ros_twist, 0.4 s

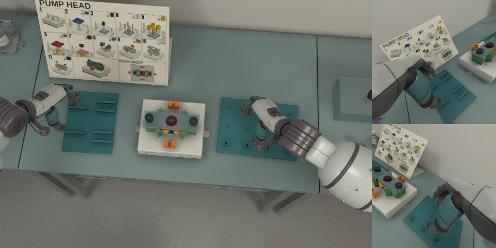R 688 -153 157, -5 21 -98, 97 25 0, 70, tips 21 13 153, 33 103 154, 9 103 154. L 680 411 155, -5 -20 -98, -97 24 0, 66, tips 21 -14 154, 34 -101 155, 9 -101 155. Base. Camera 250 21 1437, 32 2 -95, 8 -100 1

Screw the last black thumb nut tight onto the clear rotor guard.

finished: true
